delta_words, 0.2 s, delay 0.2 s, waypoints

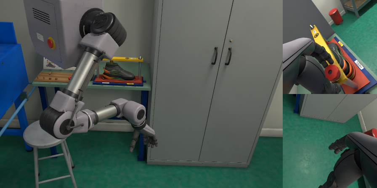R 25 808 884, -14 96 -26, 63 29 72, 96, tips 15 -12 123, 26 105 124, 5 106 125, -16 106 122, -40 102 103. L -291 699 1712, -2 100 0, -100 -2 8, 46, tips 15 -17 125, 23 -77 125, 5 -77 126, -12 -42 60, -28 -39 54. Base. Camera 1691, 2 51 86, 100 -4 0

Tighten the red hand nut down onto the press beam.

R near 1t500500500i500500500 L right 2 near 2 ccw 29 tipright 1 open 1t500501500i500500500m500500500r500501505l500501504 B500500500
